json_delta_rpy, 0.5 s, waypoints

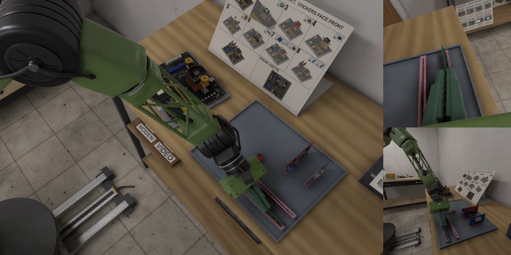R 1047 -377 28, 32 -79 -53, -93 -38 0, 2. Base. Camera 840 -574 850, 10 53 -84, 95 -30 -8

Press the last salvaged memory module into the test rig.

{"arm": {"position": {"x": -1.4, "y": 5.9, "z": 28.5}, "grip": 0.00}}
